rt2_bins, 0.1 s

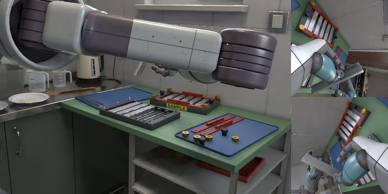R 638 -54 268, -1 100 2, 77 2 -64, 33, tips 21 31 153, 30 85 154, 6 85 154. L 680 12 300, -1 -100 0, -76 1 65, 0, tips 21 -49 153, 30 -65 155, 6 -67 154. Base. Camera -315 -945 477, 69 67 -27, 71 -71 2

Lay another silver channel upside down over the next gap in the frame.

0 127 131 128 125 126 124 184 128 128 128 128 128 128 128 128 128 128 128 128 128 128 128 255 128 128 128 128 128 128 128 128 128 128 128 128
